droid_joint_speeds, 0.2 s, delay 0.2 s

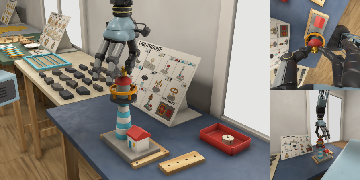R joints 35 15 0 127 0 38 151, 463 -276 278, 1 0 -100, -100 9 0, 19, tips 0 -23 175, 30 94 176, 0 19 177, -30 95 176. Torso joints 569. Camera -281 -840 576, 76 53 -37, 57 -82 0

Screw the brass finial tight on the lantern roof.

[0.12, 0.00, 0.12, -0.01, -0.04, 0.01, -0.66, 0.86, 0.000, -0.007, 0.002, 0.000, 0.000, 0.000, 0.000, 0.000, 0.000, 0.000, 0.000, 0.000, 0.000]
